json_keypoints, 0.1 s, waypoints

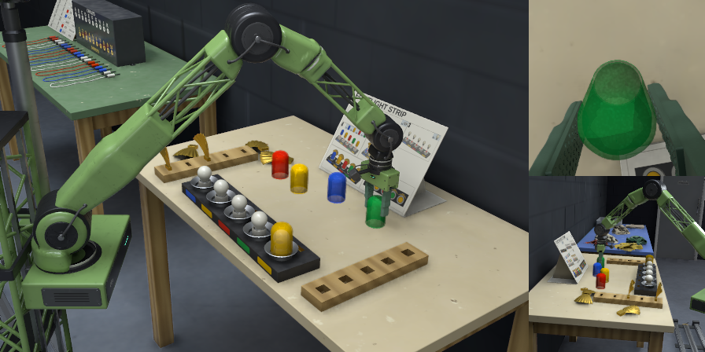R 908 173 46, 0 -1 -100, -55 83 -1, 56. Base. Camera 580 -1455 959, 0 90 -44, 100 0 0
{"arm": {"points": [907.8, 173.5, 166.4, 929.1, 141.0, 46.7, 887.1, 204.2, 46.1]}, "base": [0.0, 0.0, 0.000]}

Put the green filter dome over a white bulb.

{"arm": {"points": [907.9, 172.7, 166.3, 928.4, 142.3, 46.3, 887.8, 203.3, 46.3]}, "base": [0.1, -0.3, 0.000]}
